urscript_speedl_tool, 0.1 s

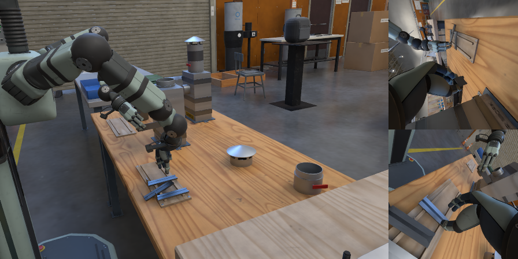R -120 458 889, 0 100 0, -43 0 90, 33, tips 12 17 104, 20 62 105, 6 62 105, -8 34 56. L -230 399 1141, 62 75 24, -40 4 91, 0, tips 12 -32 105, 20 -45 105, 4 -43 105, -8 -37 46. Base. Camera 521, -1 34 94, 100 4 0

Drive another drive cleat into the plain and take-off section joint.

speedl(in_tool([0.000, 0.000, 0.000, 0.00, 0.00, 0.00]), a=5) # right
rq_move(152) # right
set_thumb([0.000, 0.000, 0.000]) # right
set_index([0.000, 0.000, 0.000]) # right
set_middle([0.000, 0.000, 0.000]) # right
set_ring([0.000, 0.000, 0.000]) # right
speedl(in_tool([-0.016, 0.003, 0.005, -0.06, 0.05, 0.30]), a=5) # left
rq_move(255) # left
set_thumb([0.000, 0.000, 0.000]) # left
set_index([0.000, 0.000, 0.000]) # left
set_middle([0.000, 0.000, 0.000]) # left
set_ring([0.000, 0.000, 0.000]) # left
set_base([0.000, 0.000, 0.00])
